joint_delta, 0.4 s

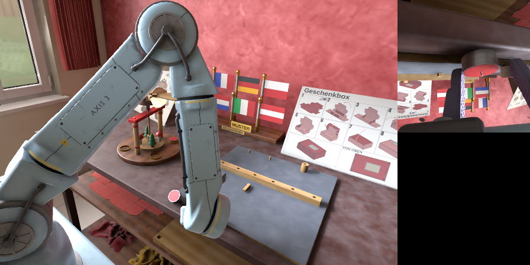R joints 24 40 -26 138 86 69 -18, 423 -191 29, 65 27 -71, -51 85 -14, 50. Torso joints 452. Base. Camera -8 -452 500, 73 55 -41, 61 -79 3

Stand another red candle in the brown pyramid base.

R500500500500500500500486 B500500500
